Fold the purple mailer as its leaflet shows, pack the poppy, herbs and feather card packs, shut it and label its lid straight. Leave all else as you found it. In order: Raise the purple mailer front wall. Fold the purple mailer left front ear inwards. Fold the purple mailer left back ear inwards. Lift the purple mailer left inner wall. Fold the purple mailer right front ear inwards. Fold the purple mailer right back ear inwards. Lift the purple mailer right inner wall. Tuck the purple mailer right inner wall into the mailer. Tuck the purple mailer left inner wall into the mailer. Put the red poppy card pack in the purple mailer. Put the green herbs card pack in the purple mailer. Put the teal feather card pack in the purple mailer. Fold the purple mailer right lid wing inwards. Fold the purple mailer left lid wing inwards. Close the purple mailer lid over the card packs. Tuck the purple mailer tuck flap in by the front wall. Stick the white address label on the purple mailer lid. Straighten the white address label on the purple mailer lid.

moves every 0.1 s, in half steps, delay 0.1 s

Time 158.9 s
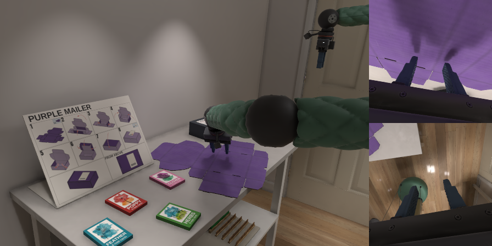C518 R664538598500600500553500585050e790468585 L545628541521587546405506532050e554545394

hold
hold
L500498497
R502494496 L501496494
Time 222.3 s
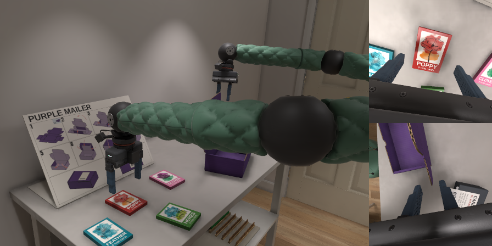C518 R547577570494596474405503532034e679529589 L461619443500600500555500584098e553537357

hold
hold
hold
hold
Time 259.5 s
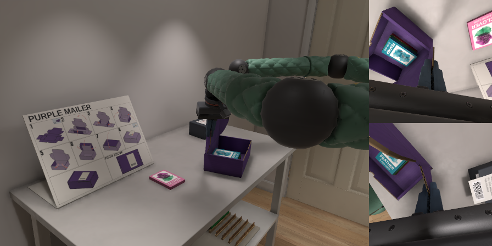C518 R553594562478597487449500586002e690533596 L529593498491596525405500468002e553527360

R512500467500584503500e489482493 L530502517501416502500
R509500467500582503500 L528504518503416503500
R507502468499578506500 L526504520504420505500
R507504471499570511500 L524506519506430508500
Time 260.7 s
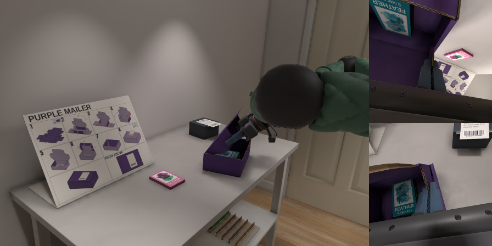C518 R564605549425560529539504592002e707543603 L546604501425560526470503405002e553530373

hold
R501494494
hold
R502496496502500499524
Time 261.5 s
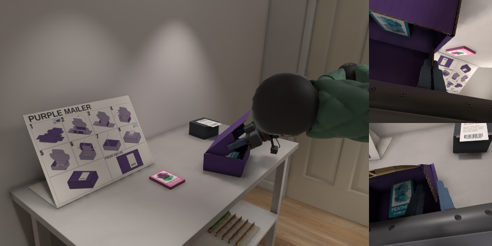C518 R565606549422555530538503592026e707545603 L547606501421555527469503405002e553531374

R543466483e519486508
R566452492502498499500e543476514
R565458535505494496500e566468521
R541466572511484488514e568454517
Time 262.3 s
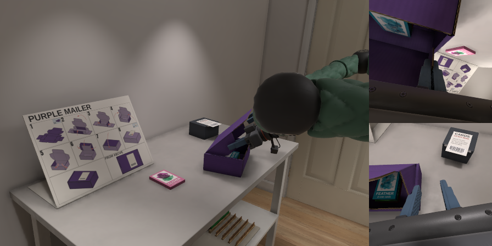C518 R573594564431570521504475597040e720519606 L547607501420553528469503405002e553532374

R459482531540448457500 L505508496506500511500
R459488526538442461500e451460478 L505510496505500512500e500516518
R458494519538436464500e421450461 L507510499506500513500e502508524
R459504510537434467500 L508510501505500512500e503476542
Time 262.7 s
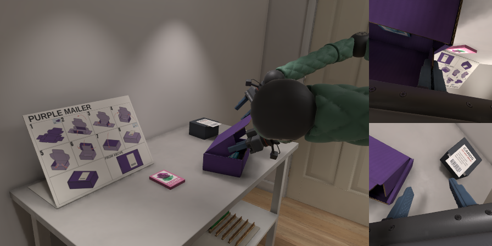C518 R565592570444581517462457582070e708505599 L548609501416545529469503405002e553534377

R457500501536430471500 L506510498505500512500e507446559
R462510500536426471500 L503506495505500509500e508452551
R463508502534426472500
R459508497534424472500
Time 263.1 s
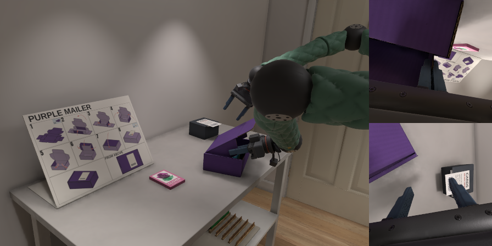C518 R556594572455588513420454537070e695501593 L549611501412537530469504405002e554524385

R456512487535418474500
R453512474537412475520e417530462
R453514458536406478500e416528458 L500498497
R452514444533402481500e418534456
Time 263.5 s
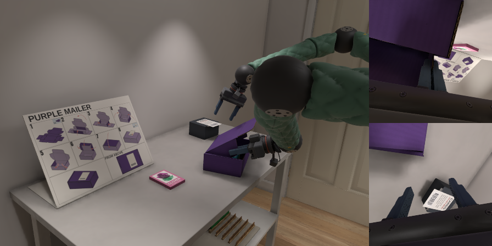C518 R546597569466593511409470471085e681504586 L549611501413538530469504405002e554524385

R456522437529408482500e423540457
R460528432526416484500e421544454
R467542421519434485500e424546451
R473558413513448487500e421554448
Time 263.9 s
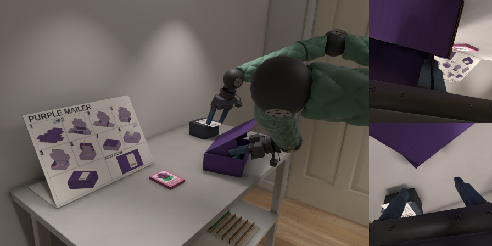C518 R536603555472595510444492417090e667510577 L548611500412538530469504405002e554524385

R479566424507466489500e434558454
R484568443504478492500e443560459
R490566469e457558470
R498558488500496500500e469554481
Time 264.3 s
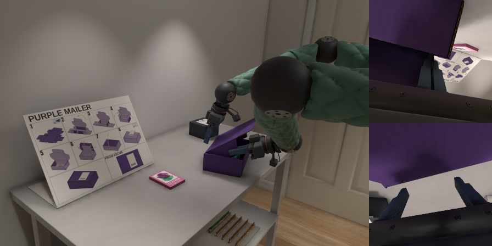C518 R531618540477597508465500406090e657518570 L548611500413538531469504405002e554524385

R502534499e481544490
hold
hold
hold
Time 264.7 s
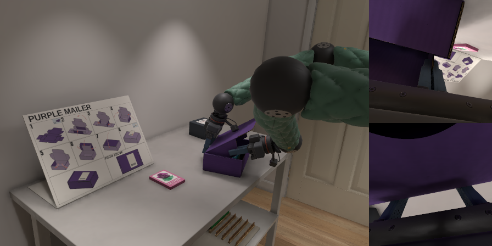C518 R531625540477597508466500406090e656521570 L548611500412537530469504405002e554524384

R503496500
hold
hold
R503496500
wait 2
R503496500 L503498500500500500524
hold
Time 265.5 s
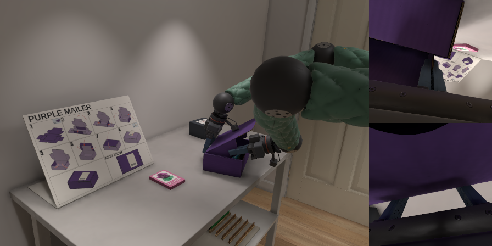C518 R531624540477597508466500406090e656521570 L548611500412538530469504405002e554524384

hold
hold
L510492497
L543478486e501498504
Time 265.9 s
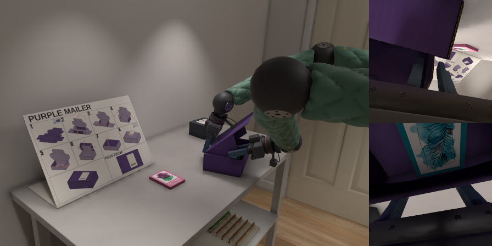C518 R531624540477597508466500406090e656521570 L548611500413538530469504405026e554524384

L566466467e502486499
L546466436494504499500
R503502500 L510468414485510497514
R497516500 L492466427462524492500e511430413
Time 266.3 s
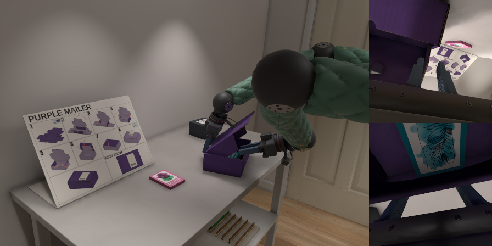C518 R531624540477597508466500406090e656521570 L557605490413539531467501406026e554518374

R494534502 L490462454441538489500e522394433
R495542504 L493458479427548487500e532376461
R495542507 L495458488422554484500e542370481
R497528505 L498458494423554485500e547374503
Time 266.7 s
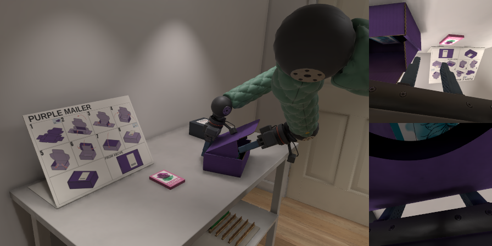C518 R529630540478597508466500406090e654526568 L555597481427560533440467427040e561492363

L501460494427554487510e549382522
L508470501434560492500e546402537
R503504503 L516478510441566494500e540422545
L523486515447570495500e533442550
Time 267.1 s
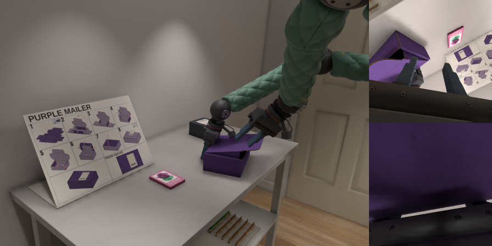C518 R529632540478597508466500406090e653527568 L556591480445580524417448482050e571469368

L526490520451572497500e528454552
L528492521453574497500e524466558
L529492526456572497500
L528492528458572496500e488518533
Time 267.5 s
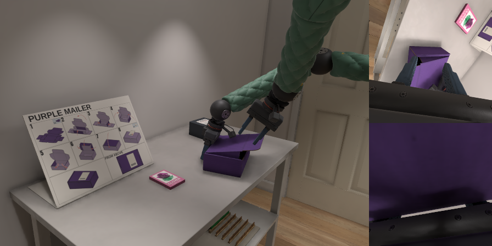C518 R529632540478597508466500406090e653527568 L561589485460590518426457551050e578459377

L528494534462574495510e449578501
L526500541468578493500e426622486
L525502547471580490500e440608505
L526500551471584490500
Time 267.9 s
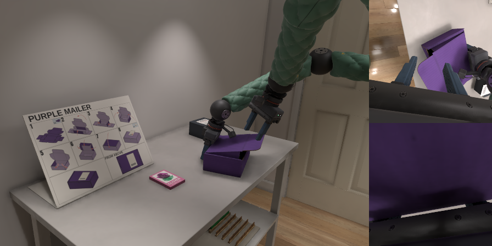C518 R529632540478597508466500406090e654527568 L566589493472595514459475588060e568476376

L533498559471588490500
L535510559475582489500
L533528556478572489500
L532556549485550494500e488556583
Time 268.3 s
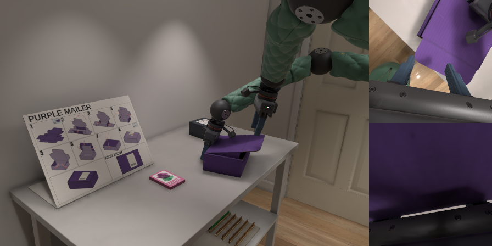C518 R529633540478597508466500406090e653527568 L572591505487599507517495598060e565484388

L533584543493526498500e490558583
L526596528e490562570
L512586511500502500500e488560546
L506576501e488556533
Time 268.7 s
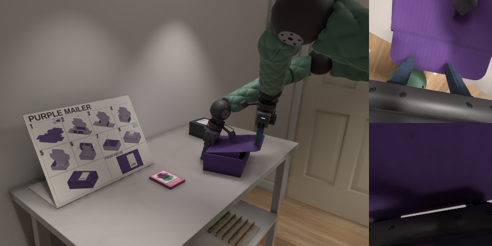C518 R529633540478597508466500406090e653527568 L578609512490599503534500594060e563494401

R502500499501500502500 L500572497503500503500e490552529
L500568497502500506500e493548529
L500562497e493546526
R501500502 L498556501501500504500e488556517
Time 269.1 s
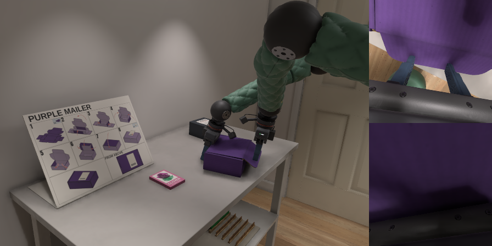C518 R529633540478597508466500406090e653527568 L578623512488599504535500594060e562500406

L493544504505500506500e484568506
R503494500 L485526504507500512500e487552500
R506488498 L478502505509500521500e498518507
R507482496 L478480505510498525500
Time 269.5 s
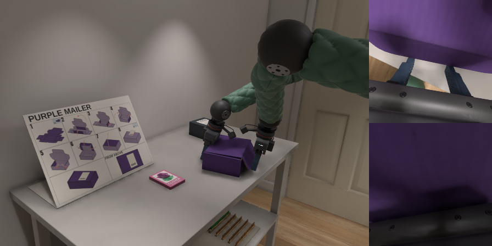C518 R529632541478597508465500406090e654526568 L575631513479597508535500594060e561507407

R509484498 L482462507509498524500
R509486498 L485450504506498516500
R506488498 L485446504
R503488497 L487448503500500500500
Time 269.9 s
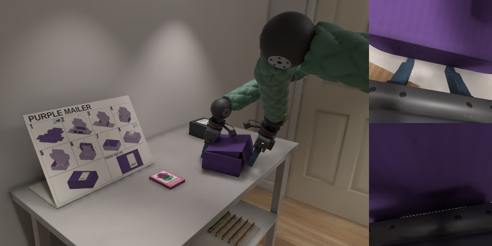C518 R530630540478597508465500406090e654525568 L573624514468594512534500594060e562501406

R503488497 L487446503499500496500
R506486498 L485450504497500490500
R506484498 L484458506494500487500
R506490498 L479470507494498484500
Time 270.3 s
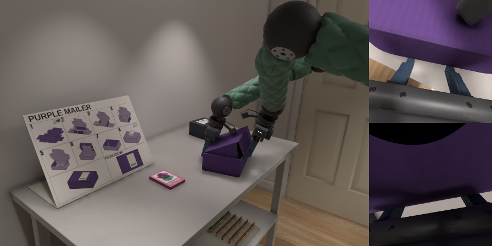C518 R530628540478597508465500406090e655524569 L570615515474596510535500594060e562498402

R504494499 L476482509494498484500e493524504
L479492507495500488500e494526508
L490492503498500494500e496518508
hold
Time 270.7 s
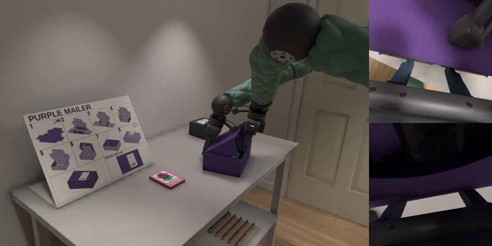C518 R530627540478597508466500406090e655523569 L566613517484598506535500594060e561500401

hold
R503500500 L500492500
R501506502 L500494500500498497500
R498514501 L502498499498498494500
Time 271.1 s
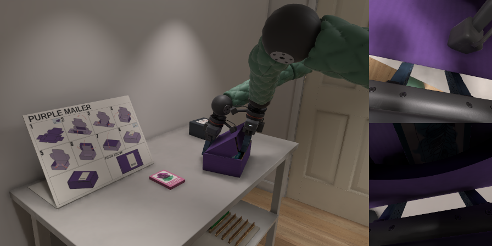C518 R530627540478597508466500406090e655523569 L566613517486599505535500594060e561500401

R498522501 L502500499498500491500
R498526501 L503498500498500491500
R497528503e484532487 L504496499498498491500
R497526503e484530487 L506496498498498494500
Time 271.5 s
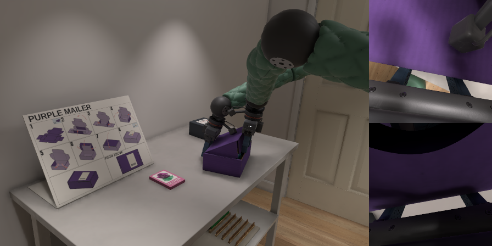C518 R530631540479598507466500406090e654526568 L567614516492600503535500594060e560503401

R500514503e485524489 L509496495499500496500
R503510500e491522492 L515490496
Re487522490 L519488492
L521478494
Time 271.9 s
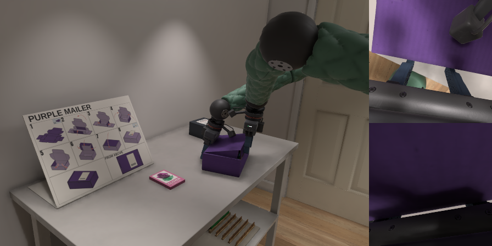C518 R529632541479597508466500406090e653526568 L570613515494600503535500594060e560503400

L512452495
L500428500
L472434510e504488502
L451458517e501504514
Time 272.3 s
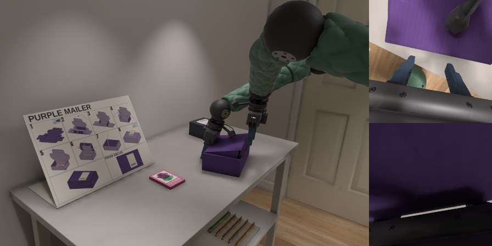C518 R529632541479597508466500406090e653526568 L568602516493600503535500594060e561497397

L465482514
hold
hold
hold
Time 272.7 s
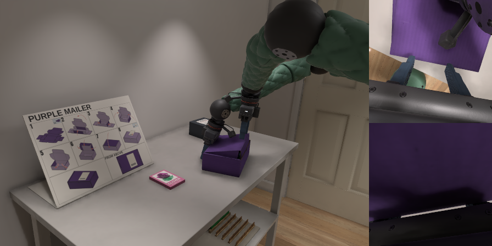C518 R529632541479597508466500406090e653526568 L563600517494600503535500594060e561497398

hold
hold
L502518499
L502538499
L503548500
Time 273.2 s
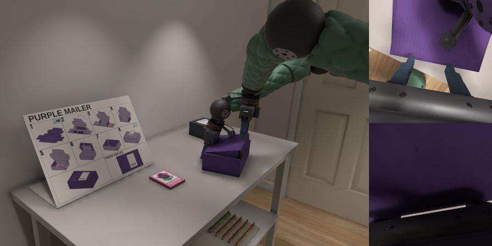C518 R529632541479597508466500406090e653526568 L563604517494600503535500594060e561500399

L501542502
L503538500
L502532499
L502524499e499524521
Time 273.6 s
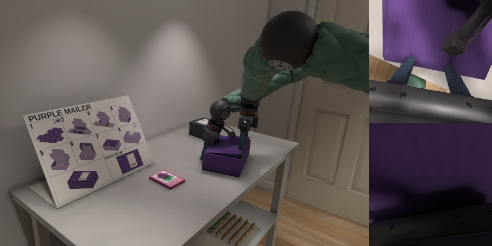C518 R529633541478597508465500406090e653526568 L563612518494600502535500594060e560505400

L502520499
L503512500
hold
hold
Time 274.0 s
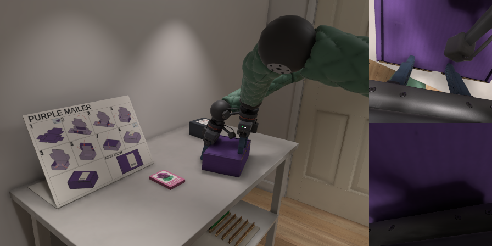C518 R529633541478597508465500406090e653526568 L563616517494600503535500594060e560505401

hold
R500448500 L509484495
R500396503e504464499 L514470491
R502372509498504507500e514450507 L515458487
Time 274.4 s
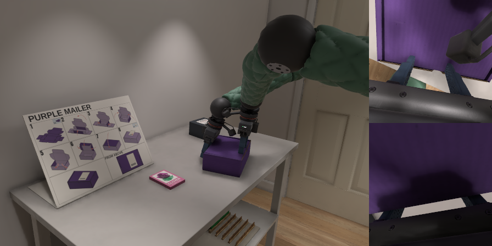C518 R528623541477597508466500406090e655520569 L564613517494600503535500594060e560503400

R507388518496512514460e526466520 L515458487
R511414545490526529460e551480543 L514462489
R516440573482540544460e575492563 L512468493500494500460
R519464583479546551460e578504563 L501478502499472498460
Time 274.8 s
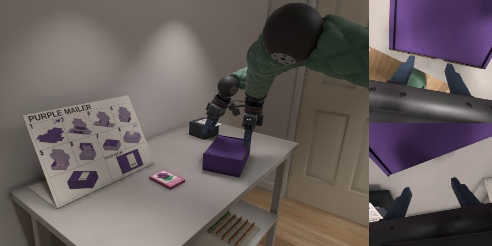C518 R530604550459591507450484415056e669510579 L567605514493600503533499594060e561499397

R521478579479546551474e571514555 L491488508500448497460
R522486575479544551500e567532554 L484492508500434497466
R525486565481542546500e563556552 L484492508500434497500
R528490560481544546500 L484492508503434497500
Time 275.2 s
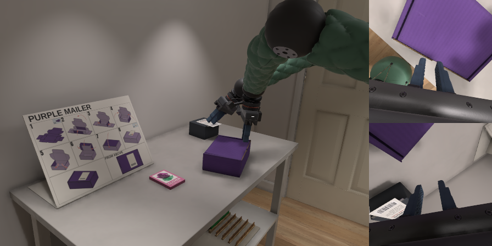C518 R535600566433573513437453438030e686514592 L564604516495600500490499600014e562497400

R530492556482544548500 L484492508503432497500
R534494555481544549500 L484492508500428497500e506506529
R536494553479546551500 L482492510500424497500e507502531
R538496549481542552500 L482492512503420497500e506504529
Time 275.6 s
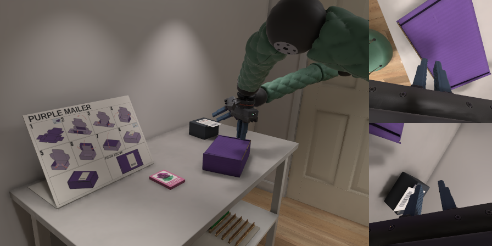C518 R542599578418549529444424468030e703538602 L560603519497600499441499581014e563494403

R542500545481540552500 L479490512503412497500e506504529
R542510538481532552500 L477492513505408496500e508502532
R536516528482522551500 L476492517507410499500
R529530520482516548500 L475492523510412502500
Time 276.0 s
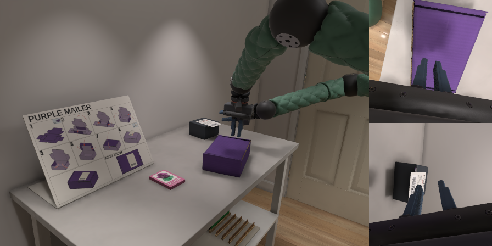C518 R550601587413522543471405491030e716563604 L555601523499600501404499527014e565491406

R520540515483516542500 L478490526511410504500e499522524
R511550514482514528500 L475492526512404505500e500520526
R500548513482508510500 L473494524514404507500
R498528510488504502500 L475492526514404507500
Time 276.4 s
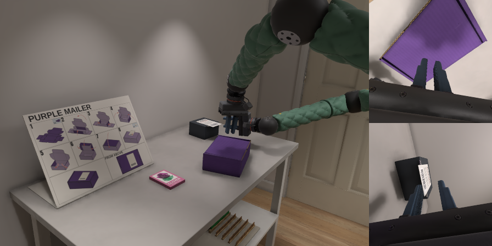C518 R553611591413511549490401506030e719579601 L550600529492599507409496459014e567489410

R500512503496502501500 L476492525514404507500
L476490525514406507500e508518545
L476490525512412505500e488554526
L482496512508440504500e480562514
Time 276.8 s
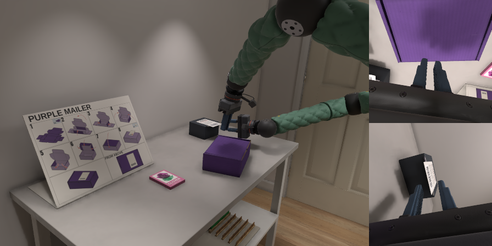C518 R553613592414512549491401508030e719580600 L545599535482598508455499411014e569489416

R499496496 Le488542510
L500498497501494502500
hold
hold
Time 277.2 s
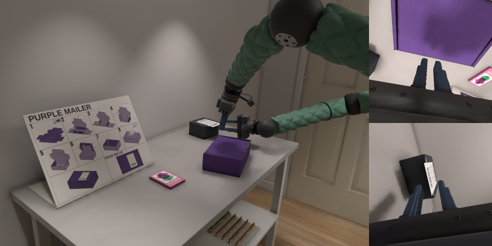C518 R553613591414512549491401508030e719580600 L543599535481598507466500406014e568492416

hold
hold
R499498496 L499498496
R496498493 L498496494
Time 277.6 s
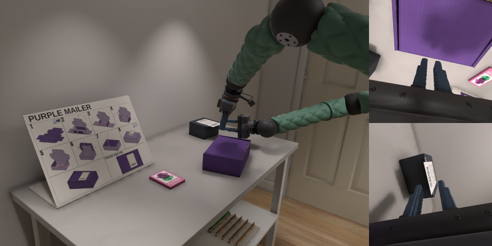C518 R553613592414512549491401508030e719580600 L543599536481598507466500406014e568492416

L498496494
hold
hold
hold
R485502510503502503500
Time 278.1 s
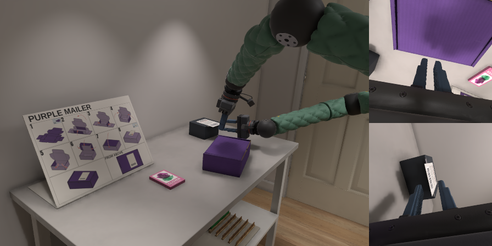C518 R552613591414512549491401508030e718580600 L543599535481598507466500406014e568492415

R467506519505502506500e459518482
R459508523505502506500e455518480
R462502520e459514482
R479498512e469508487 L502496496
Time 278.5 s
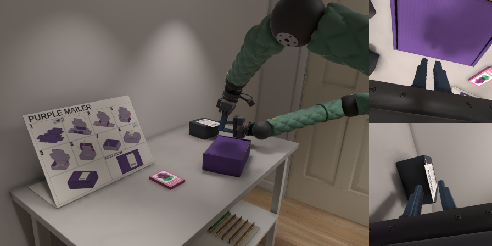C518 R545615595414507551495400505030e712583597 L543599535481598507466500406014e568492415

R494494502
hold
R502496496501500502470
hold
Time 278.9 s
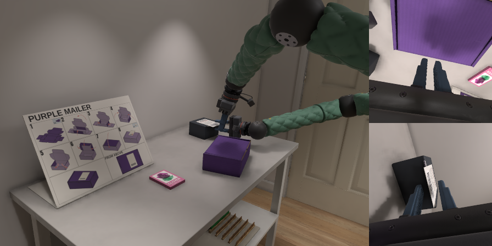C518 R544615597414507551495400505030e711582597 L543599535481598507466500406014e568492415

hold
hold
hold
hold
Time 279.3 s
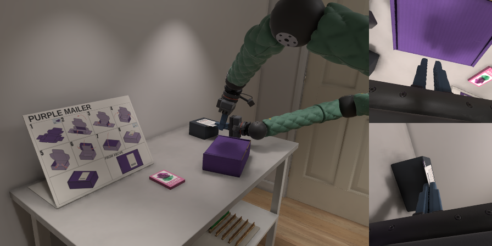C518 R543614597414506551496400505000e711583597 L543599535481598507466500406014e568492415

hold
hold
R502478496
R505456493
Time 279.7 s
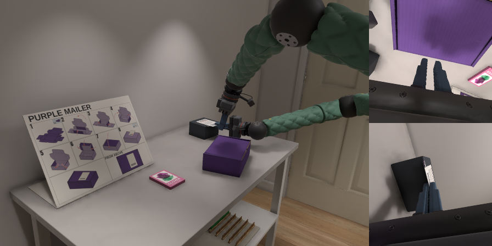C518 R543614597414506551496400505000e711582597 L543599535481598507466500406014e568492415

R510434487499498498500
R518430480e505468512
R530442465500494500500e513474513
R544464446500490500500e525488511
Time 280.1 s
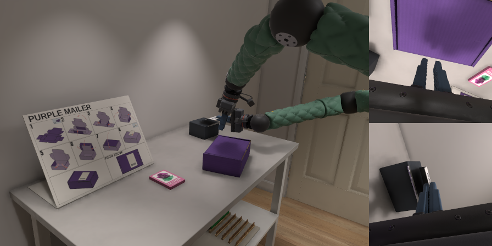C518 R546602594414507550495400505000e715575600 L543599535481598507466500406014e568492415

R554482433500488500500e534498510
R558490426500486500500e538504508
R560496425503484500500e536506506
R559496421501484502500e536504506
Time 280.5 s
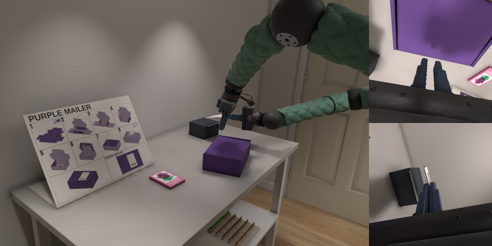C518 R558599580409507541494400505000e725574603 L543599535481598507466500406014e568492415

R551496417500484500500
R536496411500486500500
R521498405500486500500
R505500402500486500500e471516490
